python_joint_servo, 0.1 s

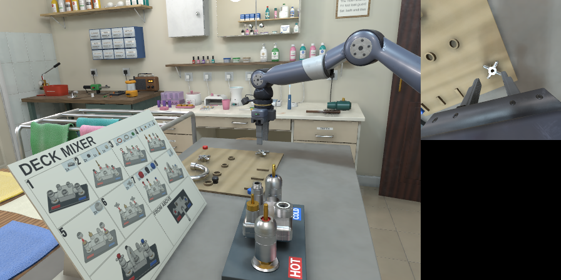R joints 19 66 35 0 78 -8, 675 -204 78, 1 0 -100, -19 -98 0, 48. Torso joints 529. Base. Camera 473 920 416, 33 -90 -28, -94 -33 -4
arm.servo_j([0.323, 1.160, 0.607, 0.005, 1.369, -0.135])
arm.gripper.move(0.048)
torso.move(0.529)
base.move(0.000, 0.000, 0.000)

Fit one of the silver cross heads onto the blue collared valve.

arm.servo_j([0.330, 1.199, 0.596, 0.000, 1.341, -0.140])
